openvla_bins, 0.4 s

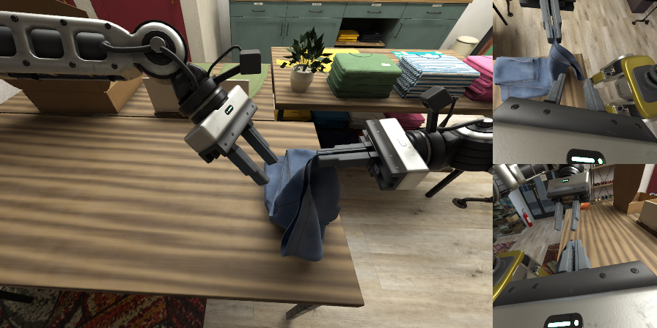R 130 -10 335, -98 8 16, 4 -79 62, 4. L 30 5 325, 65 67 35, -39 69 -61, 36. Base. Head 0 49. Camera 1342, 0 -66 -75

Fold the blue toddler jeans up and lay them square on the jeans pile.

128 128 128 128 128 128 11 129 131 125 136 132 135 141 128 128 128 128 128
